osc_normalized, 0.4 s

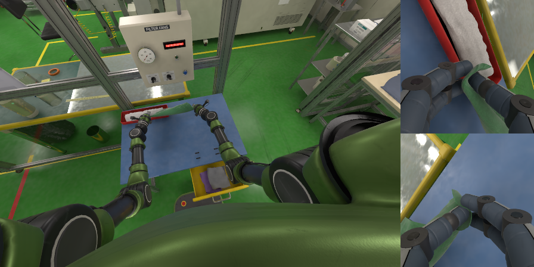R 722 -142 928, 72 0 -69, -49 -70 -52, 0, tips 0 -4 146, 12 2 147, -12 6 147. L 722 213 927, 72 0 -69, 60 -50 62, 0, tips 0 7 145, 12 -3 147, -12 -6 147. Base. Camera 97 -15 1734, 45 -11 -88, -23 -97 0

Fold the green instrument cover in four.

[-0.141, -0.003, -0.132, 0.000, 0.043, 0.004, 1.00, 0.000, 0.000, 0.000, 0.000, 0.000, 0.000, 0.000, 0.000, 0.000, -0.149, 0.001, -0.133, -0.007, 0.052, 0.000, 0.99, 0.000, 0.000, 0.000, 0.000, 0.000, 0.000, 0.000, 0.000, 0.000, 0.000, 0.000, 0.000]
